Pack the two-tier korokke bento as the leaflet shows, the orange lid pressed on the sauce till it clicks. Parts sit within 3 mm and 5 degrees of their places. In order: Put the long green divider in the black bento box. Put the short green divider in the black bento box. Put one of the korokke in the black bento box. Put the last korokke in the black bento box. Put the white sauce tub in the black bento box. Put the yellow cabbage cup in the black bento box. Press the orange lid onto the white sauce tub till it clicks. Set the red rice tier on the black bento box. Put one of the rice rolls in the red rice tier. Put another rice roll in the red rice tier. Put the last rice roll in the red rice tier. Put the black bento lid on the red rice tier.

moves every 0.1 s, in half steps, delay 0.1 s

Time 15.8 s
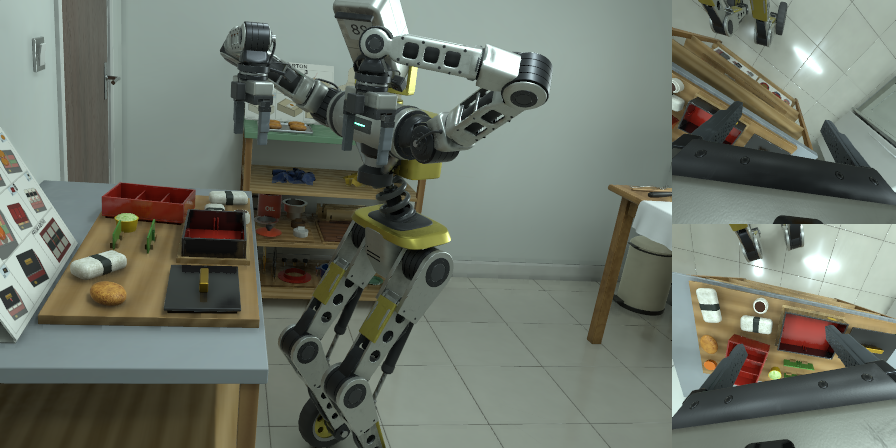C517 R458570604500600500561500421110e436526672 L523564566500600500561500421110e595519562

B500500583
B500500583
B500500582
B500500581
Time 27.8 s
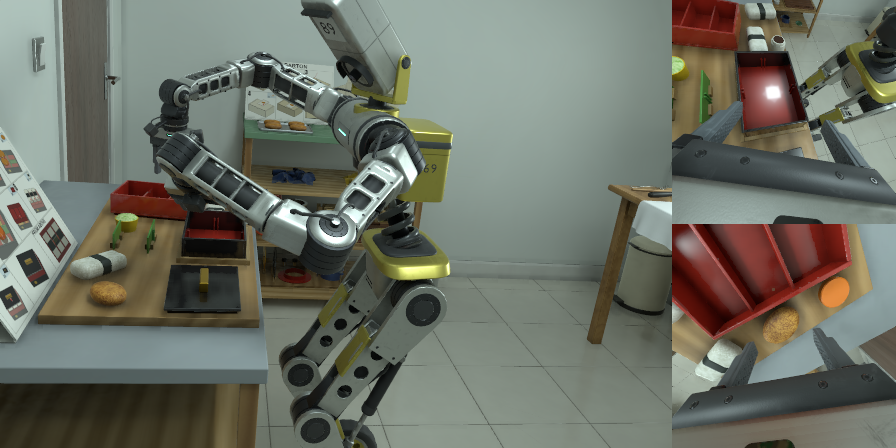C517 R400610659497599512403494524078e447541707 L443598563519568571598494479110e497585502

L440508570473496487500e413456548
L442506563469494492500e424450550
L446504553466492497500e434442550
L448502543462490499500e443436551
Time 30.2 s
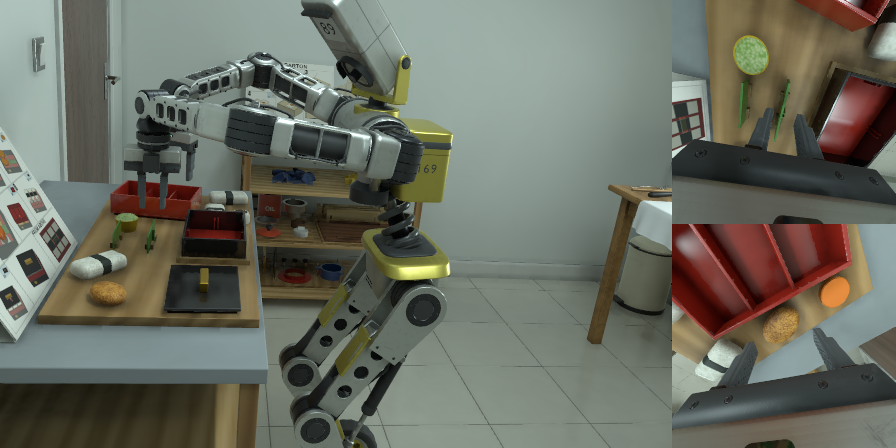C517 R400610659497599512403494524078e447541707 L408608582500600500599500516030e464551536

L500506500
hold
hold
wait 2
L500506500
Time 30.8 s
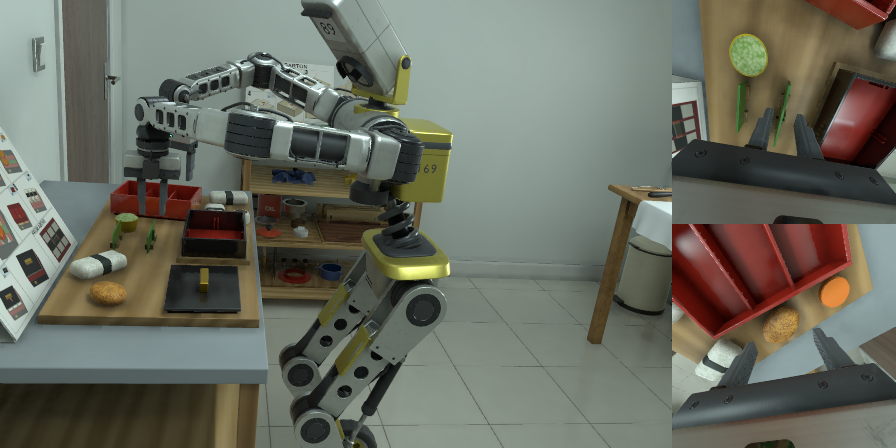C517 R400610659497599512403494524078e447541707 L408610582500600500599500516030e464553536

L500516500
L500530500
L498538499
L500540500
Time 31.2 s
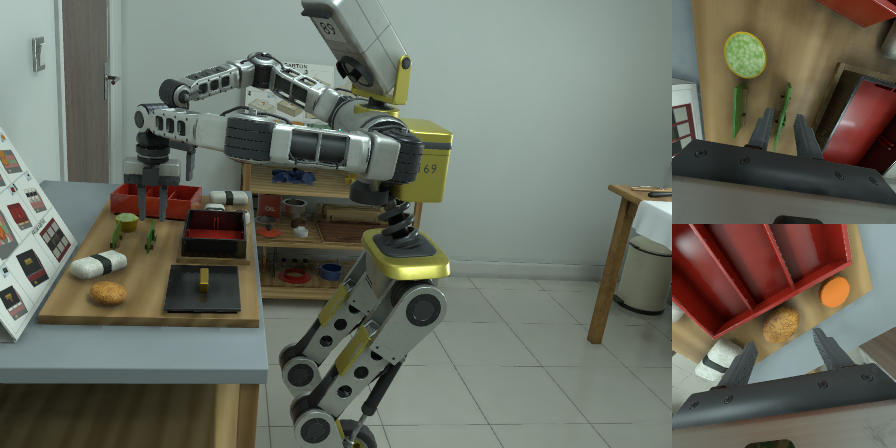C517 R400610659497599512403494524078e447541707 L408616582500600500599500516030e464556536

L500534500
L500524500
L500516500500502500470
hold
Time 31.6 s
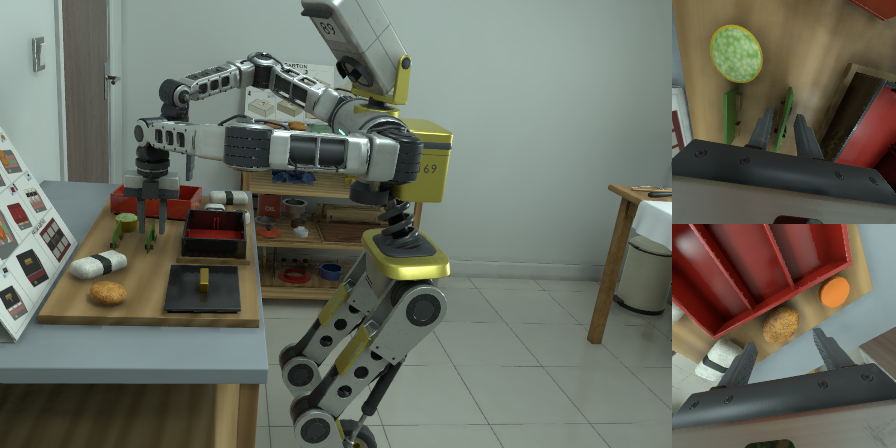C517 R400610659497599512403494524078e447541707 L408621582500600500599500516030e464558536

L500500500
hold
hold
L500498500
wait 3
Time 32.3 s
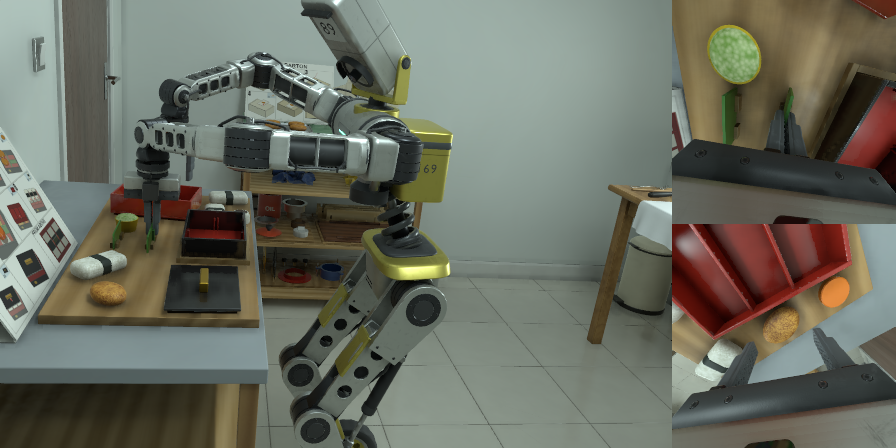C517 R400610659497599512403494524078e447541707 L408621582500600500599500515003e464558536

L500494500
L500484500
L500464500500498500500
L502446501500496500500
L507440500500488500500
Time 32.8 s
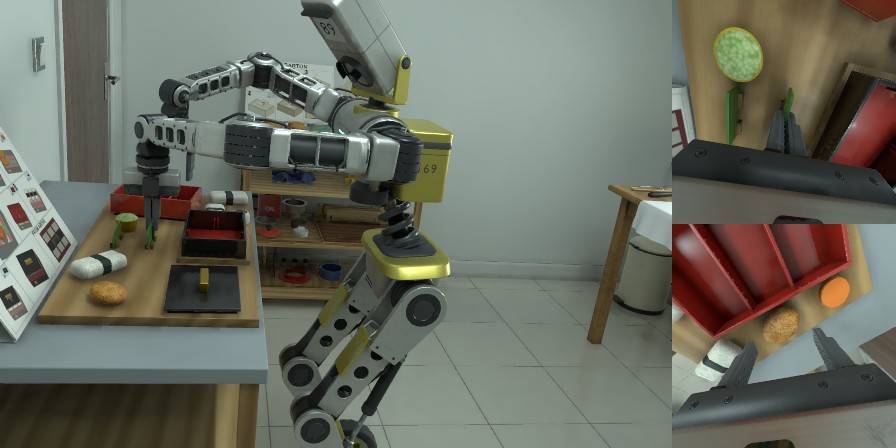C517 R400610659497599512403494524078e447541707 L408617582500600500599500516003e464556536

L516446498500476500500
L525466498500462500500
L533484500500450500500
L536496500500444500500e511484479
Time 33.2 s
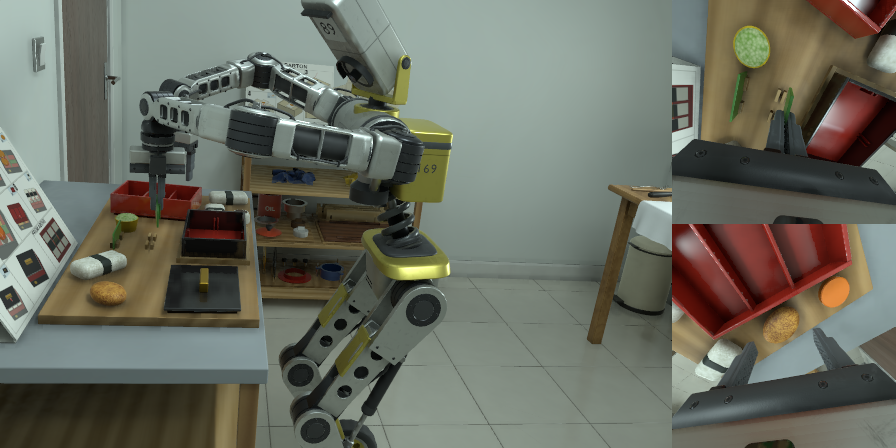C517 R400610659497599512403494524078e447541707 L412606582499600500593501538003e466550532

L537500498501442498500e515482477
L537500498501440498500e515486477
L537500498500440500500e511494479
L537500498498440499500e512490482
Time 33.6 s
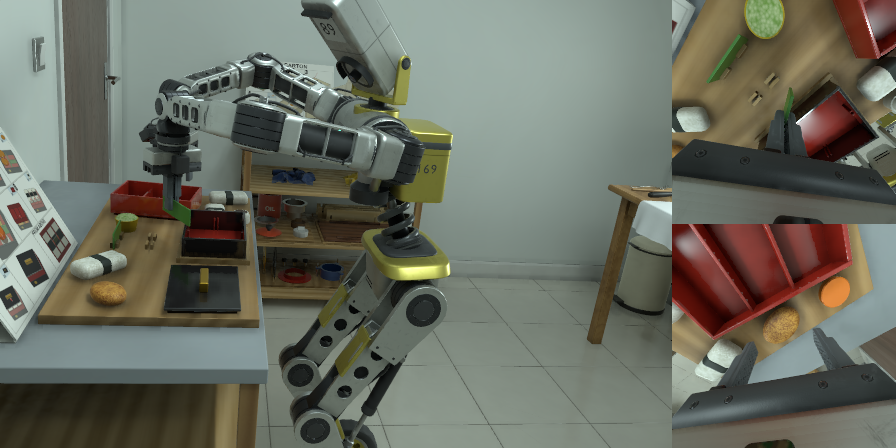C517 R400610659497599512403494524078e447541707 L421606581500600500567500574003e469547527

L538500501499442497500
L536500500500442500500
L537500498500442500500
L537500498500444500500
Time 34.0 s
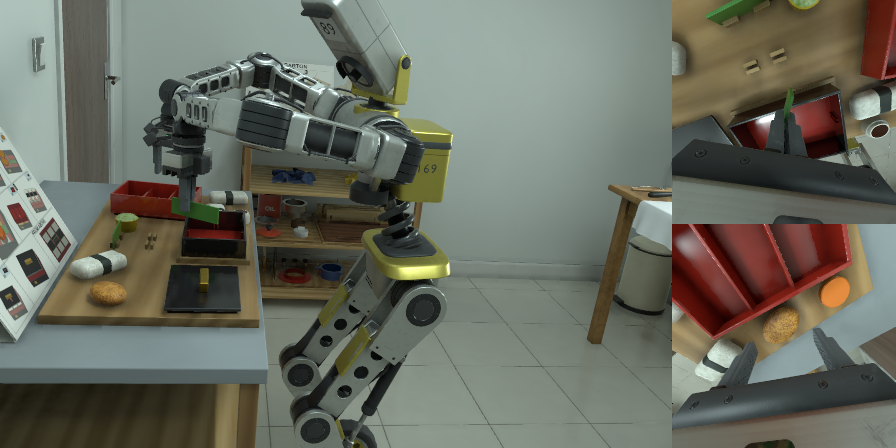C517 R400610659497599512403494524078e447541707 L428606581500600500534501594003e471545524

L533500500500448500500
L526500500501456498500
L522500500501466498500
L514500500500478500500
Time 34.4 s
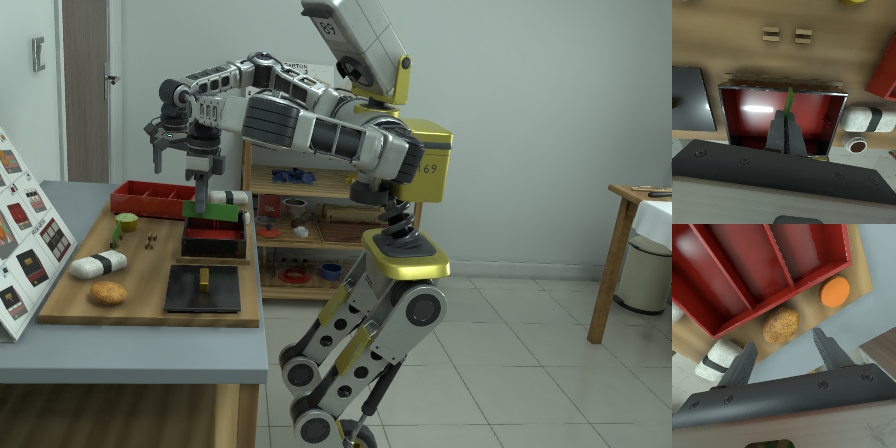C517 R400610659497599512403494524078e447541707 L435606581500600500496500600003e474544521

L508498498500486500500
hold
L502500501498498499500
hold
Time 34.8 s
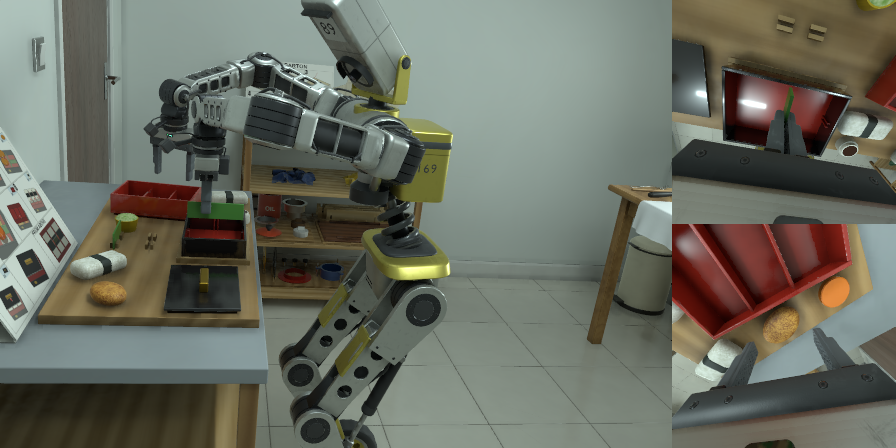C517 R400610659497599512403494524078e447541707 L437606581500600500484500599003e475543520

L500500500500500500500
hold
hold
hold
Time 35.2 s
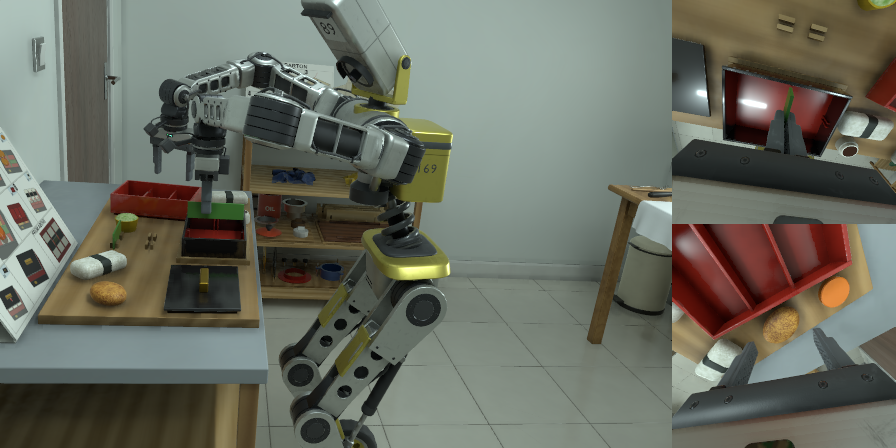C517 R400610659497599512403494524078e447541707 L437606581500600500484500599003e475543520

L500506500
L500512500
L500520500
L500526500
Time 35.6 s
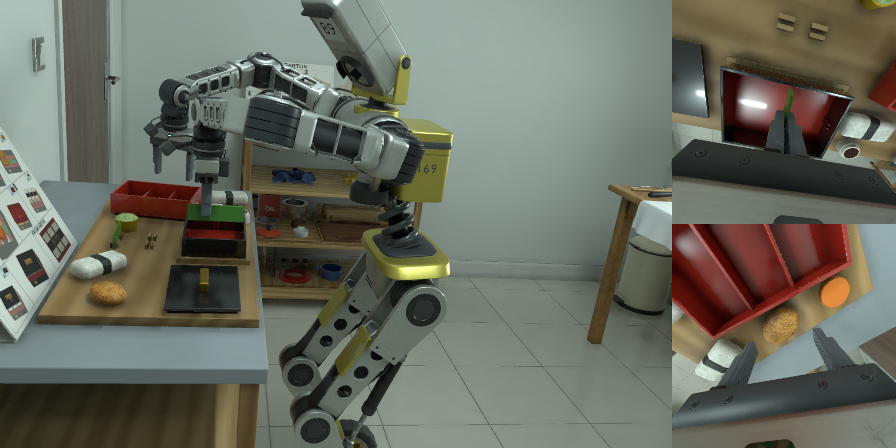C517 R400610659497599512403494524078e447541707 L437608581500600500484500599003e474544520

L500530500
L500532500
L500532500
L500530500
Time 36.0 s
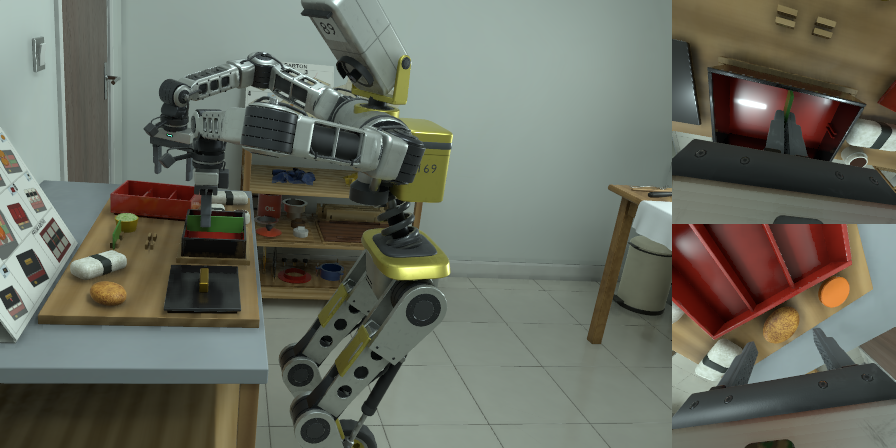C517 R400610659497599512403494524078e447541707 L437614581500600500484500599003e474547520

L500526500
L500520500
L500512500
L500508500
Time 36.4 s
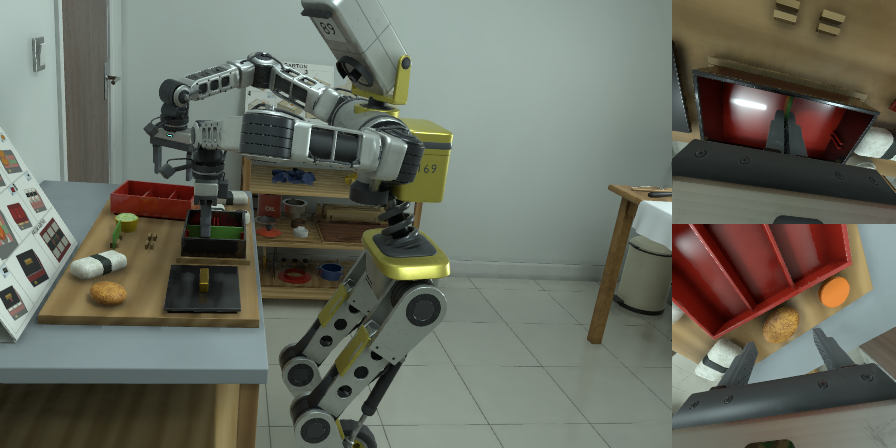C517 R400610659497599512403494524078e447541707 L437620581500600500484500599003e473550521

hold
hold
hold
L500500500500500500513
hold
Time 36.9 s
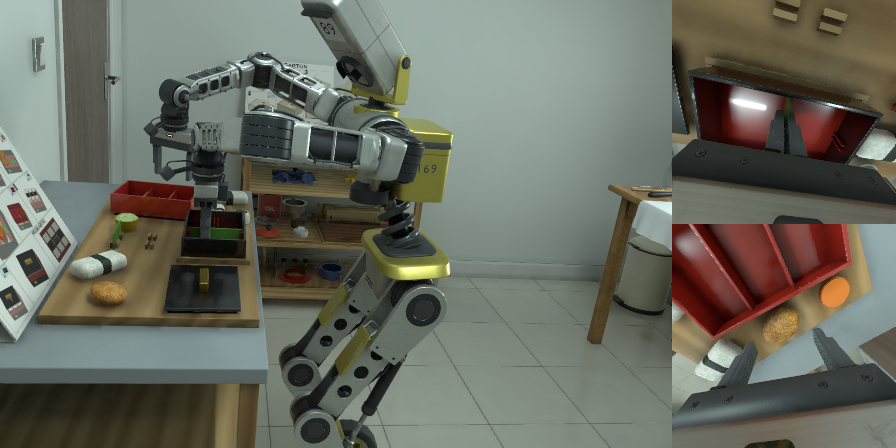C517 R400610659497599512403494524078e447541707 L437620581500600500484500599003e473550521

hold
hold
L500496500
L500490500
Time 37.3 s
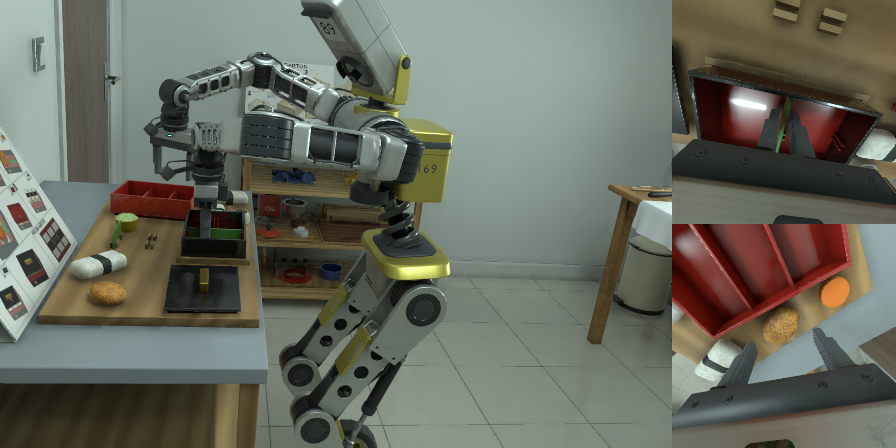C517 R400610659497599512403494524078e447541707 L437620581500600500484500599016e473550521

L500478500
L500462500
L500456500
L500462500
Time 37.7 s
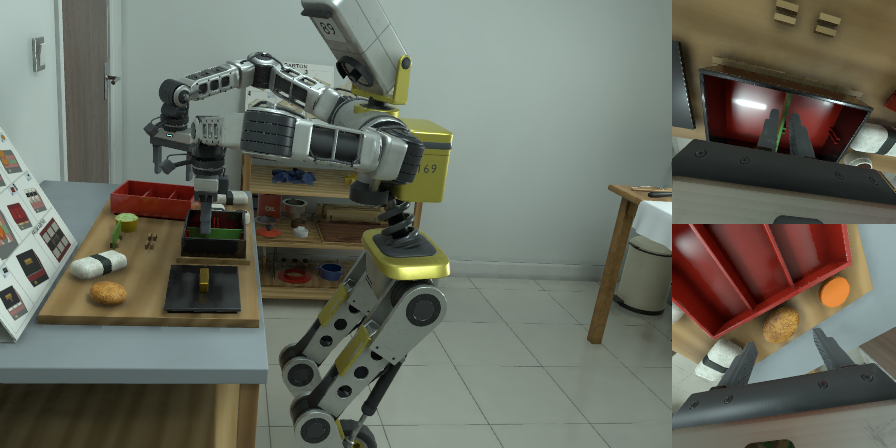C517 R400610659497599512403494524078e447541707 L437615581500600500484500599016e474548520

L492476497500506500514e503482502
L481490497500518500500
L466498497500534500500
L451500494500548500500
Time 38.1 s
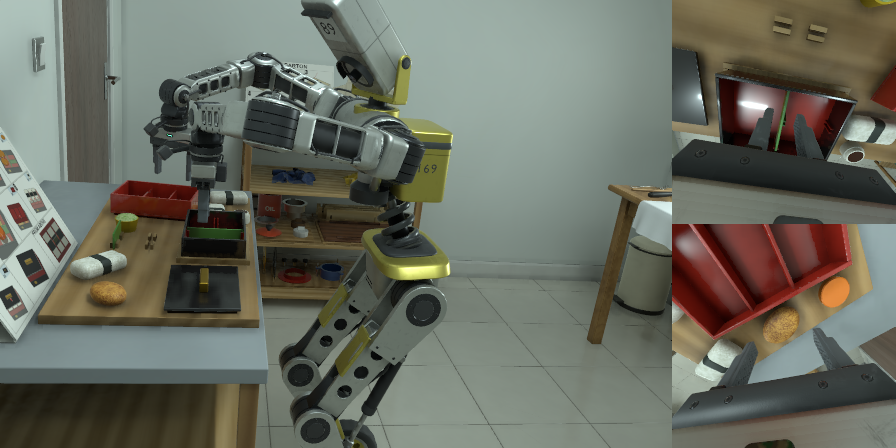C517 R400610659497599512403494524078e447541707 L434610581500600500494500600030e473545522

L442500490500558500500
L439500491500562500500
L439500491500562500500
L437502490501562503500
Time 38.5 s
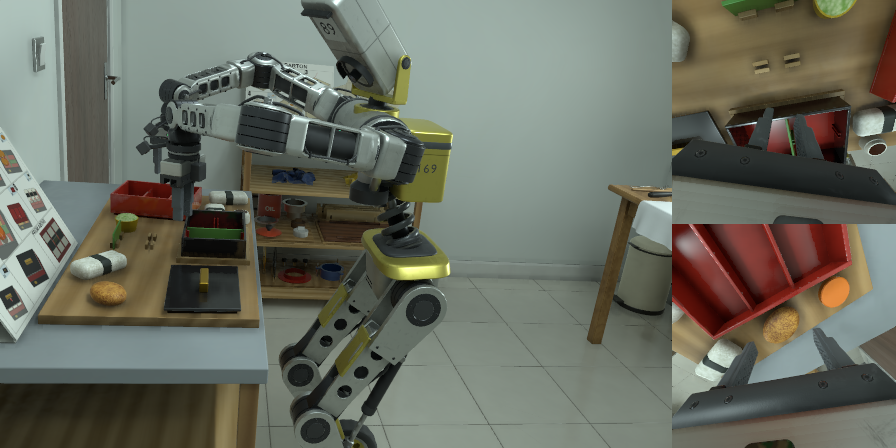C517 R400610659497599512403494524078e447541707 L422610579501600500536500593030e469549527

L437502490501562503500
L439500491500562500500
L438498493500564500500
L437500490500564500500
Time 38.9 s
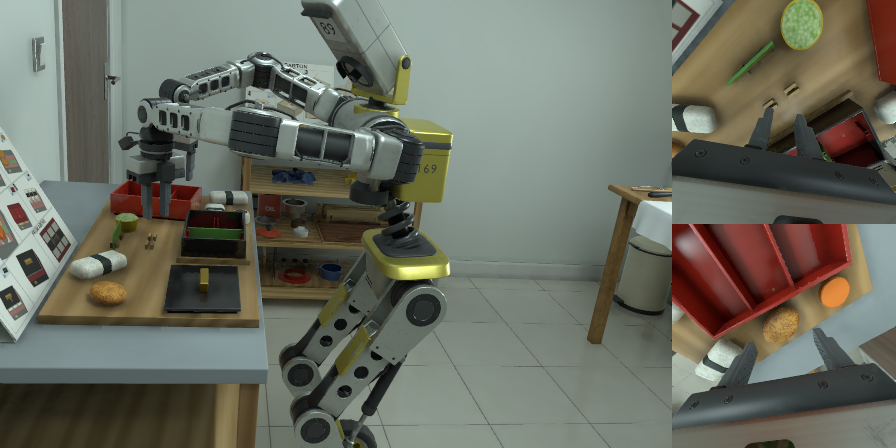C517 R400610659497599512403494524078e447541707 L408610576501600500574500567030e465552535

L439500491501560503500
L443500492501556503500
L452500493499548502500
L467500495499534502500
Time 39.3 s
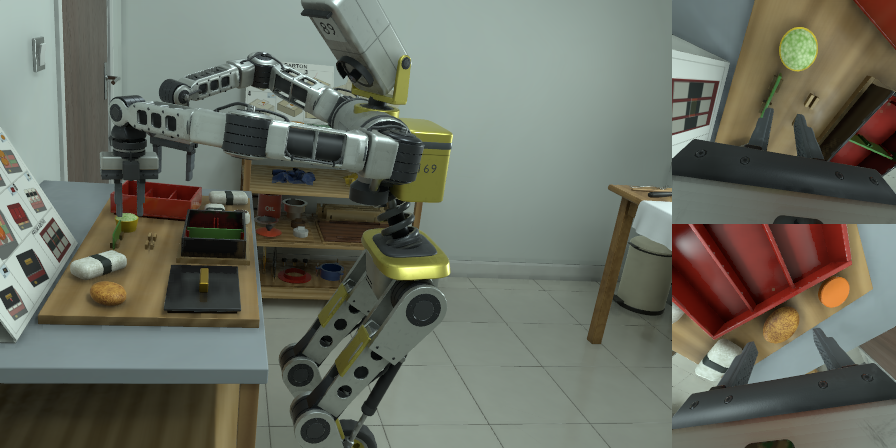C517 R400610659497599512403494524078e447541707 L395610574500600500596500529030e461555546

L481500497499520502500
L489500498500510500500
hold
hold
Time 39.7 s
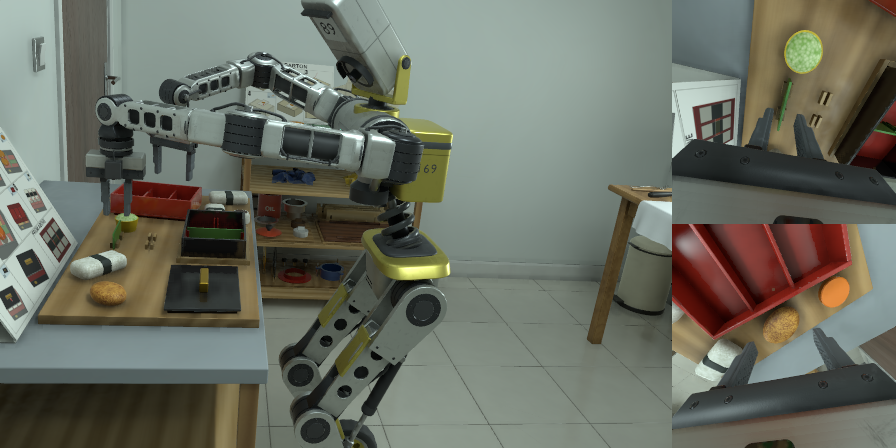C517 R400610659497599512403494524078e447541707 L392610574500600500599500516030e460556551

hold
hold
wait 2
L500510500
L501520498
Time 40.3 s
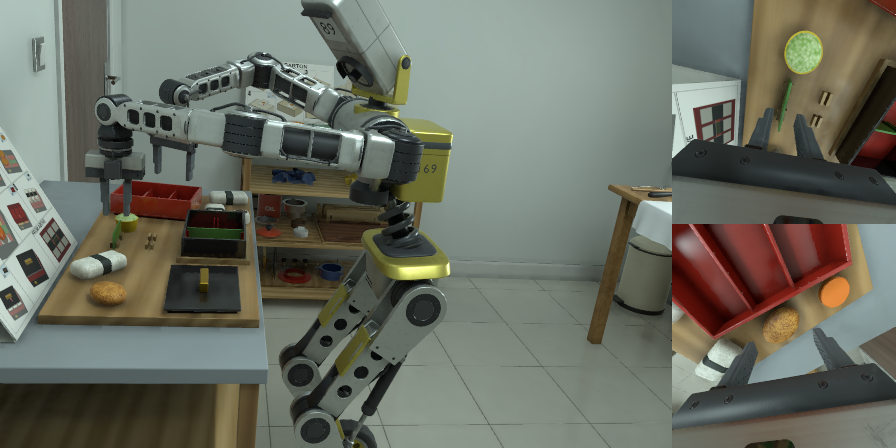C517 R400610659497599512403494524078e447541707 L392610574500600500599500516030e460556551

L501532498
L500536500
L500538500
L500534500
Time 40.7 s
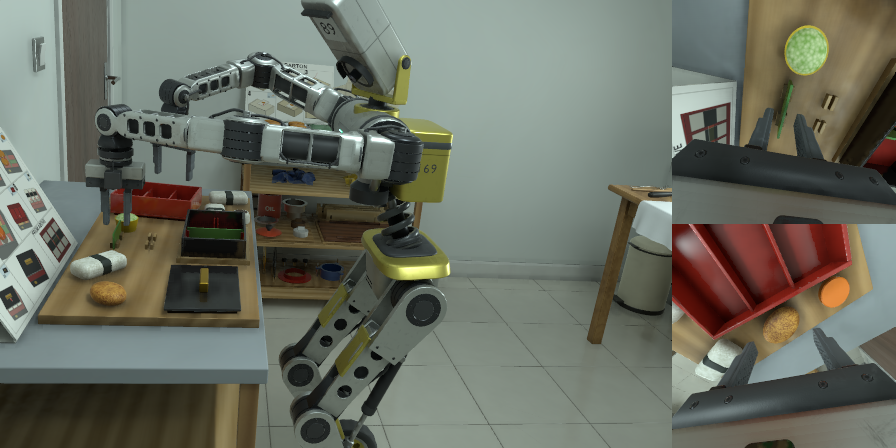C517 R400610659497599512403494524078e447541707 L392616574500600500599500516030e460559550

L500526500
L500516500500500500470
hold
L499500502
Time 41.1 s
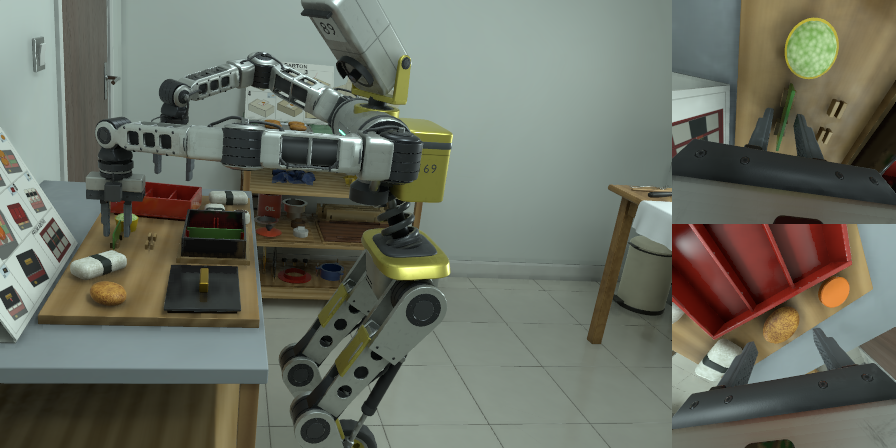C517 R400610659497599512403494524078e447541707 L392622574500600500599500516028e460562550

hold
L500498500
hold
hold
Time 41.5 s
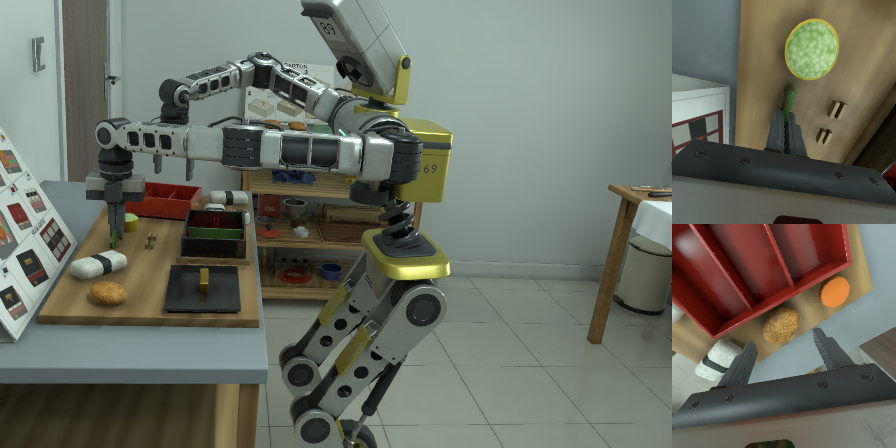C517 R400610659497599512403494524078e447541707 L392622574500600500599500516003e460562551

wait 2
L500494500
L500484500
L500464500
L500446500
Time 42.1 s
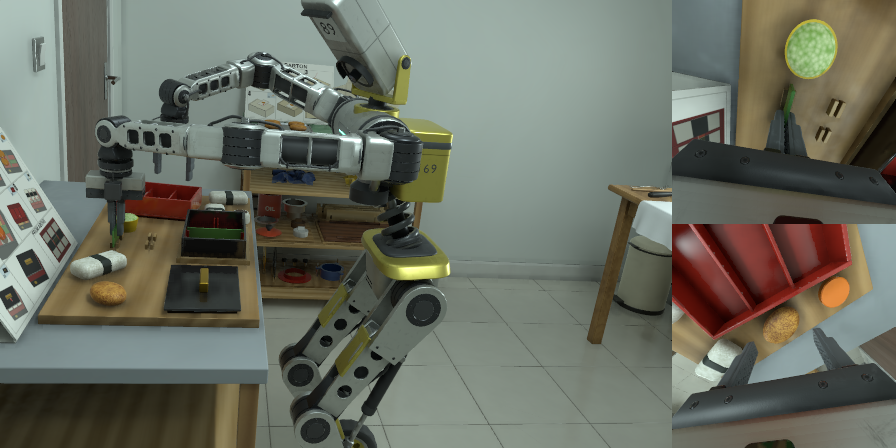C517 R400610659497599512403494524078e447541707 L392620574500600500599500516003e460561550

L502440501
L505446503
L519466508
L536484514
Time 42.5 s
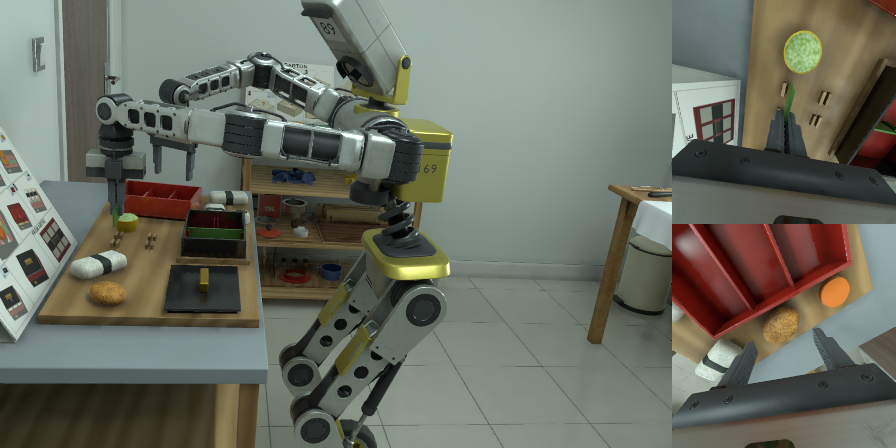C517 R400610659497599512403494524078e447541707 L392608574500600500599500516003e460555550

L560494522
L577498529
L586500533e523482443
L590500535e522478455
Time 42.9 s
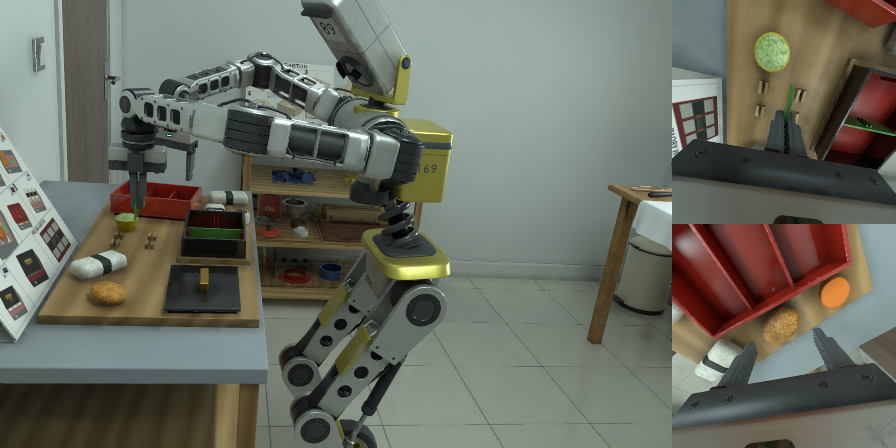C517 R400610659497599512403494524078e447541707 L406606580499600500599501516003e465550535

L590500535e519486464
L588502534
L583500533
L577500532
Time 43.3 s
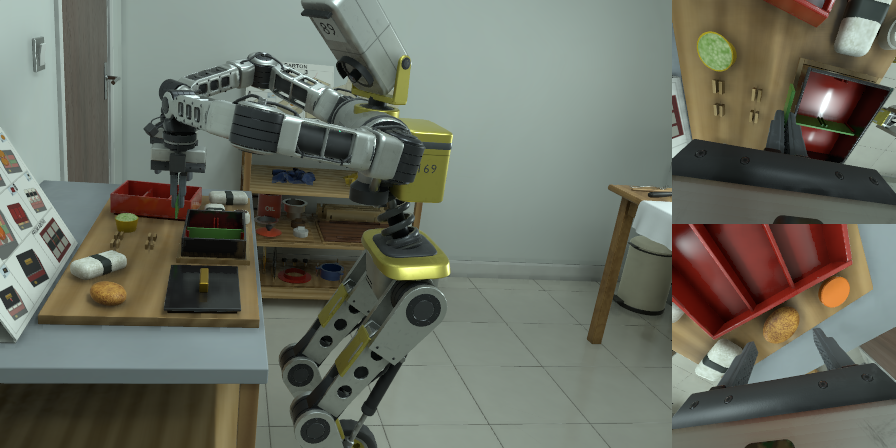C517 R400610659497599512403494524078e447541707 L425606587500600500599500516003e468548529

L565500526
L552500520
L536500514
L521500509
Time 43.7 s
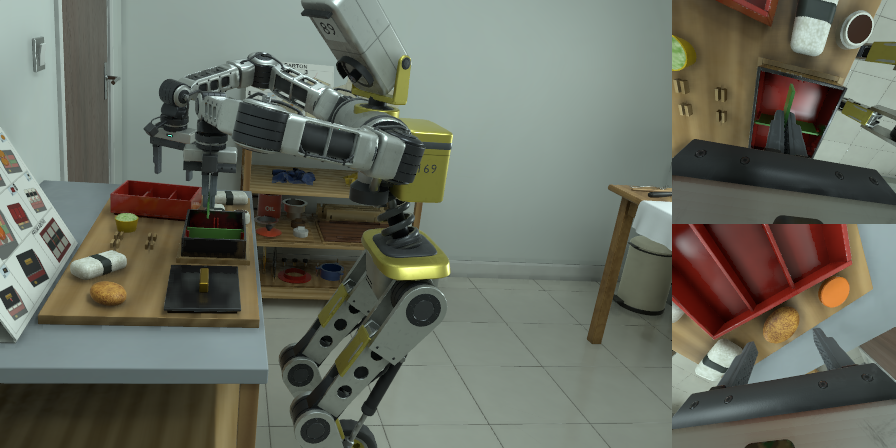C517 R400610659497599512403494524078e447541707 L438606592500600500599500516003e469547527

L509500504500500500500
L503500502
hold
hold
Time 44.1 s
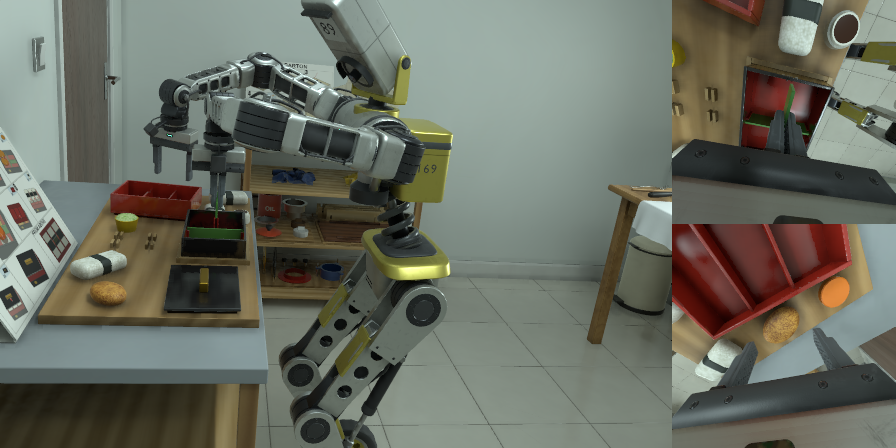C517 R400610659497599512403494524078e447541707 L441606593500600500599500516003e469546527

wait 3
R501506498 L500506500
R502512497 L500514500
R502520497 L500520500
R501524498 L500526500
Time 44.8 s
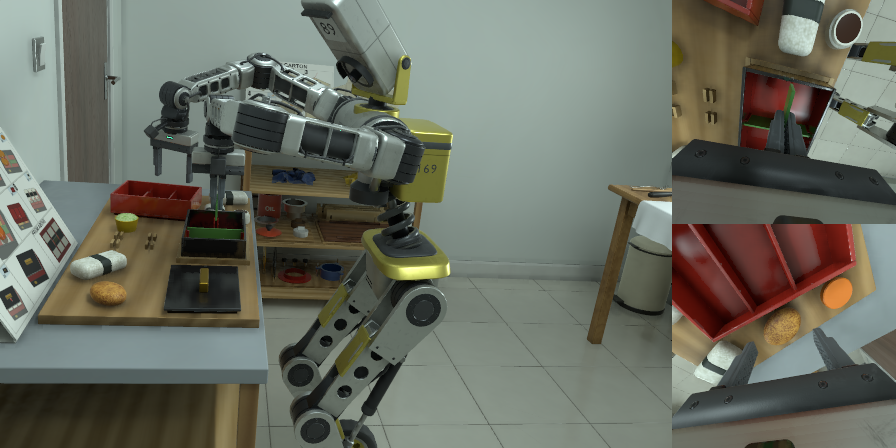C517 R400612659497599512403494524078e447542707 L441608593500600500599500516003e469547527

R502530501 L498530499
R501532503 L500532500
R499530502 L499530502
R500528500 L500528500
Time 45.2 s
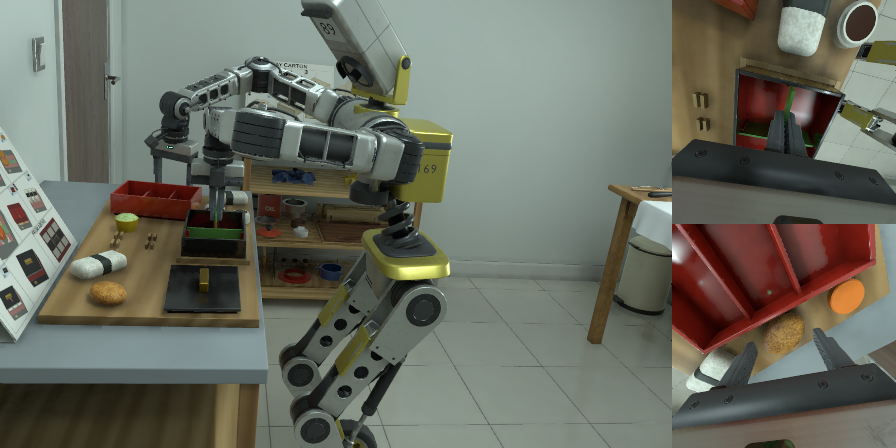C517 R400619659497599512403494524078e446545707 L440615593500600500599500516003e468551528

R501524498 L500526500
R498518499 L500522500
R500514500 L500514500
R500508500500498500483 L500508500
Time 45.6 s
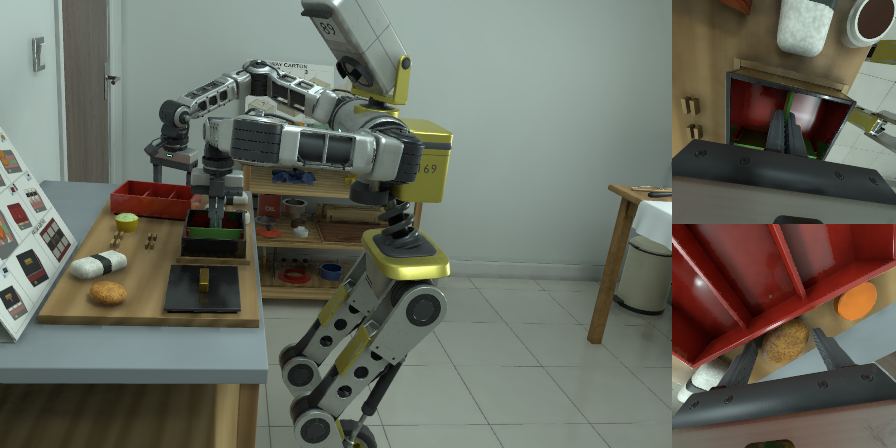C517 R400623659497599512403494524078e445547706 L440620593500600500599500516003e468553528

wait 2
R500498500 L500500500
hold
R500498500500500500493
R500500500500500500504
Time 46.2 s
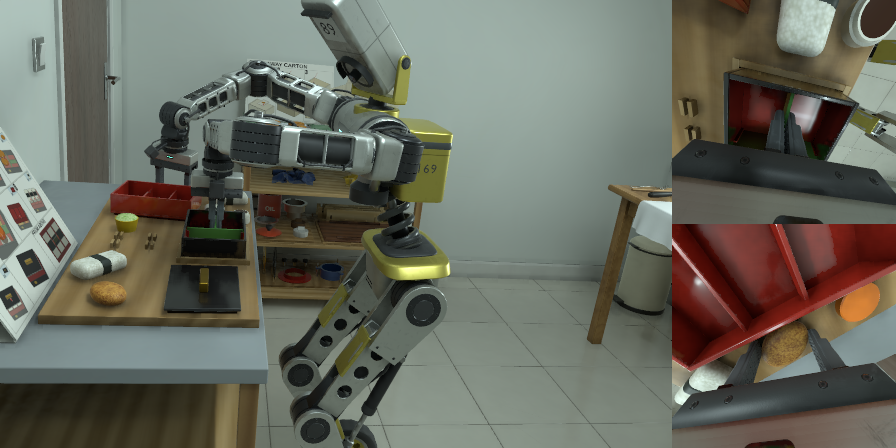C517 R400623659497599512403494523065e445547706 L440620593500600500599500516003e468554528

hold
hold
L500500500500498500513
hold
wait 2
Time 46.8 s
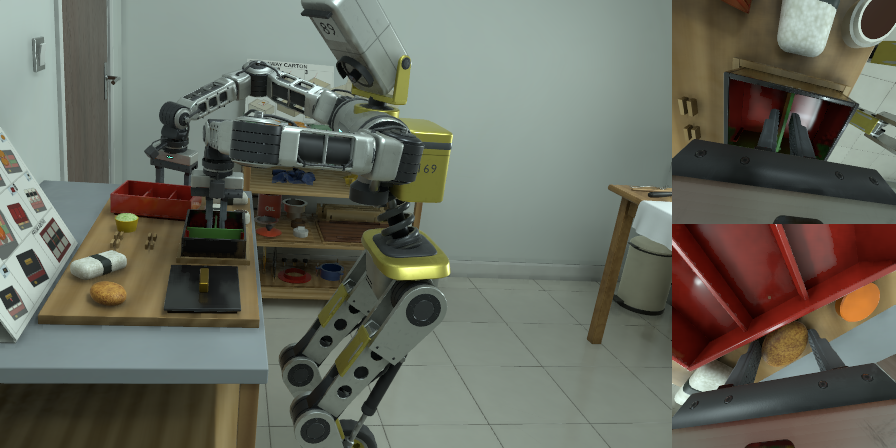C517 R400624659497599512403494523065e445547706 L440620593500600500599500517016e468554528

R500496500 L500496500
R501490498 L500490500
R501474498e504482501 L500476500
R500452500 L500460500
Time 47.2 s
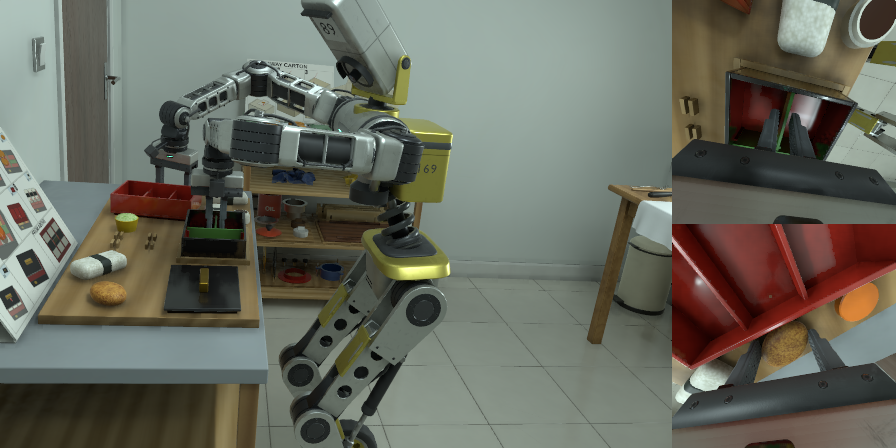C517 R401623659497599512403494523065e445547706 L440619593500600500599500517016e468553528

R500434500 L501452498
R500426500 L499458497
R501434496500502500500 L496472488500502500540
R505456489500506500500 L489486469499502502540e513490480
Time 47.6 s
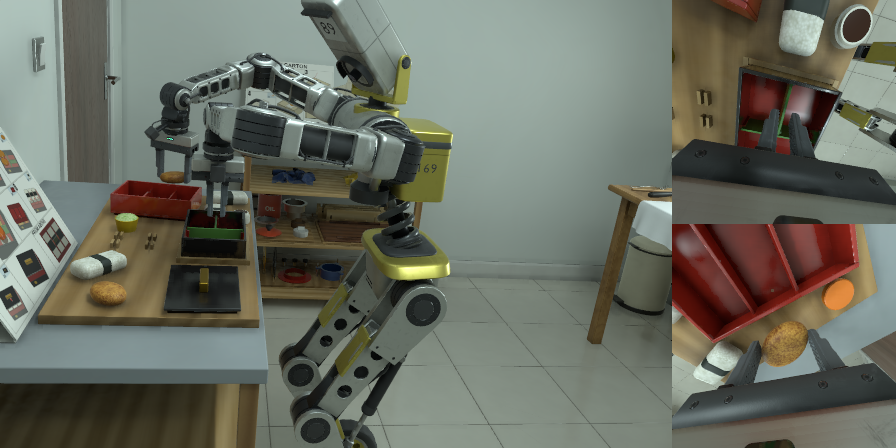C517 R401610659497599512403494523065e447541707 L440610593500600500599500517016e469549527

R516476472499516502500 L480498444497504501540e521494468
R530490448499532502500 L471502421497506501526
R541498426497544501500e488482461 L464502405496508502500
R548500412496550499500 L464502398496508502500
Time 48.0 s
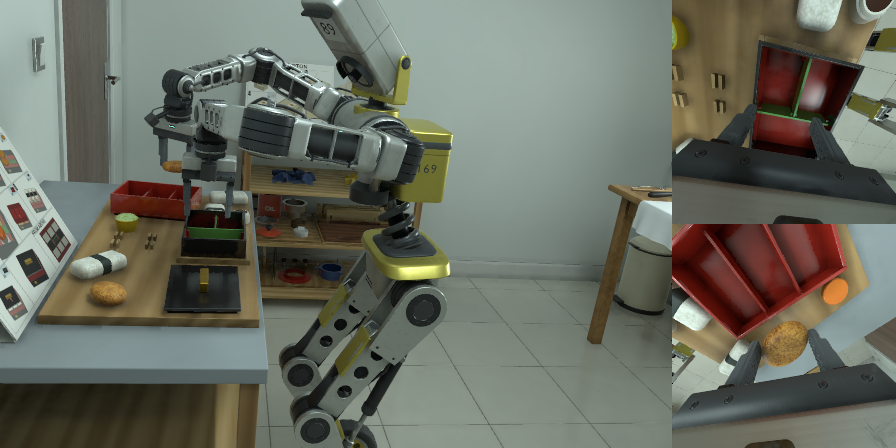C517 R405603651498599511408494540065e446537702 L435609579499600498599501513078e475548518

R552500410496554499500 L464502398496508502500
R553502408497556501500 L463502399496506502500
R551500407497556501500 L464502398496506502500
R553500405497556501500 L463500397496508502500
